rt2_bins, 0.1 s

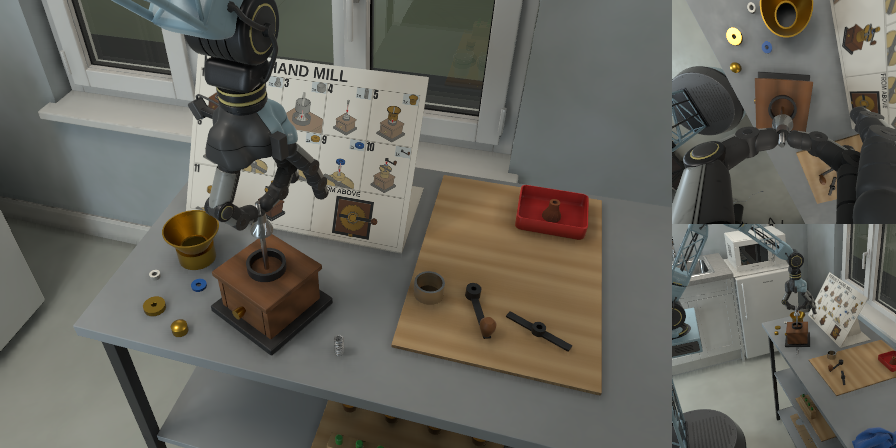R 698 2 200, 1 0 -100, 94 -35 1, 9, tips 0 -18 158, 30 95 176, 0 14 160, -30 94 177. Base. Camera 107 -351 769, 70 28 -66, 35 -94 -3

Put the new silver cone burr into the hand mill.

0 128 128 119 128 128 128 255 128 128 128 128 128 128 128 128 128 128 128 128 128 128 128
